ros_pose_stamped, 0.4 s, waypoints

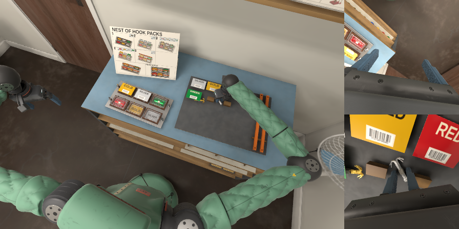R 759 -385 25, 0 0 -100, 38 -92 0, 24. L 445 470 291, 0 0 -100, -34 94 0, 110. Base. Camera 214 -148 1000, 37 5 -93, 17 -99 2
right_pose: {position: {x: 0.7588, y: -0.3853, z: 0.0246}, orientation: {x: 0.981, y: 0.195, z: 0.000, w: 0.001}}
right_gripper: {position: 0.0236}
left_pose: {position: {x: 0.4450, y: 0.4697, z: 0.2911}, orientation: {x: -0.171, y: 0.985, z: -0.001, w: 0.001}}
left_gripper: {position: 0.1100}
base: {forward: 0.0000, left: 0.0000, turn_left: 0.000}

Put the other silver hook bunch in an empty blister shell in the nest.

right_pose: {position: {x: 0.7591, y: -0.3860, z: 0.0210}, orientation: {x: 0.982, y: 0.191, z: 0.000, w: 0.002}}
right_gripper: {position: 0.0086}
left_pose: {position: {x: 0.4449, y: 0.4694, z: 0.2912}, orientation: {x: -0.170, y: 0.985, z: 0.000, w: 0.001}}
